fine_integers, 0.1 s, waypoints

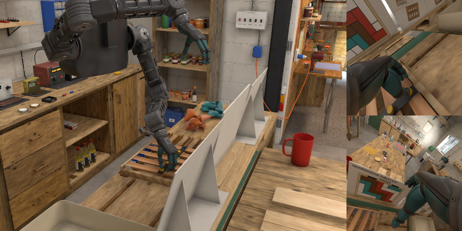R 593 9 590, 0 0 -100, 100 0 0, 96, tips 15 -12 123, 21 106 124, 4 106 125, -13 107 122. L 489 -43 89, 0 -13 -99, -100 0 0, 27, tips 13 -25 124, 24 -67 125, 7 -67 125, -10 -40 66. Base. Camera 1384 -1105 866, -59 73 -35, 77 63 2
59253,943,59044,22210,22215,11,9600,1496,-1202,12307,2111,10563,12424,395,10632,12533,-1254,10667,12163,48923,-4333,8906,21483,-21579,1378,2735,1307,-2497,12373,2374,-6726,12501,674,-6738,12497,-984,-4036,6594,0,0,0

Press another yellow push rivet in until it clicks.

59211,922,59000,22214,22217,2,9600,1492,-1200,12307,2112,10562,12425,393,10631,12533,-1256,10666,12164,48677,-4135,7839,21498,-21543,1581,2307,1810,-2925,12445,2372,-6710,12498,671,-6772,12505,-990,-4081,6569,18,-59,-2
